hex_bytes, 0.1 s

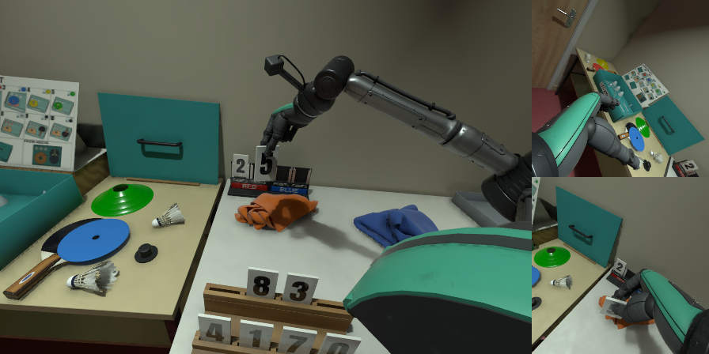R 22 213 485, -34 94 -8, -18 2 98, 1, tips 15 38 125, 25 52 126, 7 55 125, -10 42 59, -21 40 54. L -531 200 -37, 37 23 90, 93 -10 -36, 96, tips 15 12 123, 21 -106 124, 4 -106 125, -13 -107 122, -28 -104 102. Base. Head -42 26. Camera 519, 4 51 86, 100 -8 0

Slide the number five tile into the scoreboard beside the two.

7FE8267F17FD80080EFFF800800800800800800800800800800800800800800800800800800800800800000800800800800800800800800800800800800800800800800800800800800
